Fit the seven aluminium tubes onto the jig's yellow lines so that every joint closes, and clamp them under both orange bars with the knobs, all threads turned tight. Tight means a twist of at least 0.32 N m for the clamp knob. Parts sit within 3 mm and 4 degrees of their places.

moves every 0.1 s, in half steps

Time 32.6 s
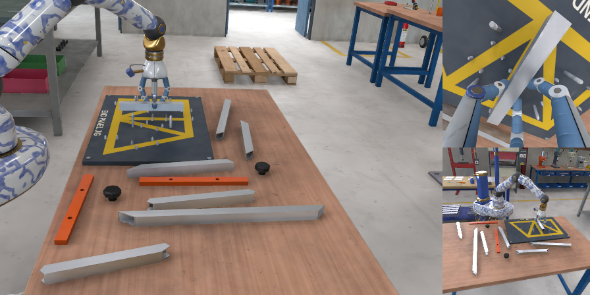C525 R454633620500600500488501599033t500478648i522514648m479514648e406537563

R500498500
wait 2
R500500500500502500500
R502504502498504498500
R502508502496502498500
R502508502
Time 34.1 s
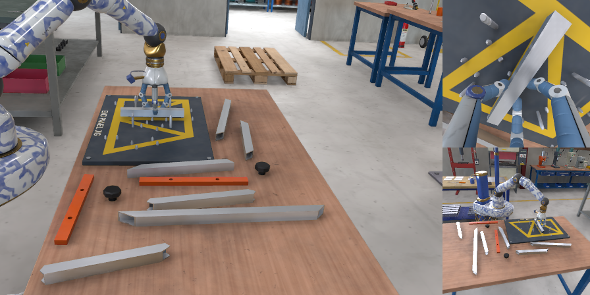C525 R455639620501600498491502600033t500478648i522514648m479514648e407540566

R500510498
R500508498
R500508500
R500506500
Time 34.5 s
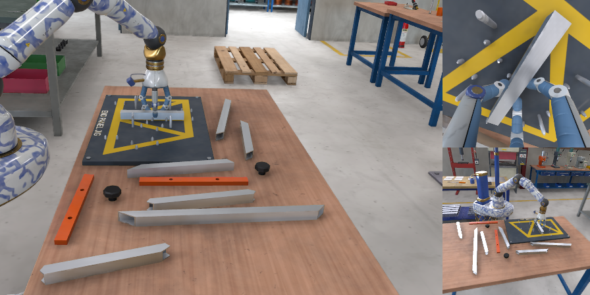C525 R455641620501600498491502600033t500478648i522514648m479514648e407541566

hold
hold
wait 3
Rt500483499i510506500m487507500
Rt500485497i513507499m488507499
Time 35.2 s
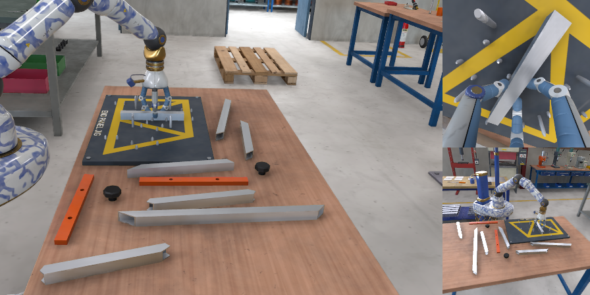C525 R455641620501600498491502600033t500478648i522514648m479514648e408541566

Rt500486497i512508499m488507499
Rt500494500i508505500m493504500
Rt500502501i500499500m499499500
Rt500506502i497497500m502497500
